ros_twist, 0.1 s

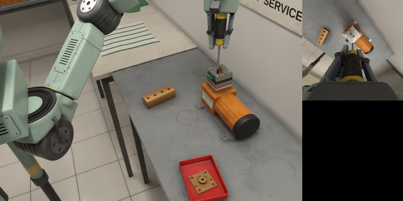R 757 48 278, -1 -1 -100, 71 -71 0, 24. Base. Camera 375 -552 665, 19 74 -64, 93 -34 -11

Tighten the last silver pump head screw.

twist: {linear: {x: 0.000, y: 0.006, z: 0.006}, angular: {x: -0.01, y: -0.01, z: 2.28}}
gripper: {position: 0.000}
cmd_vel: {linear: {x: 0.000, y: 0.000}, angular: {z: 0.00}}
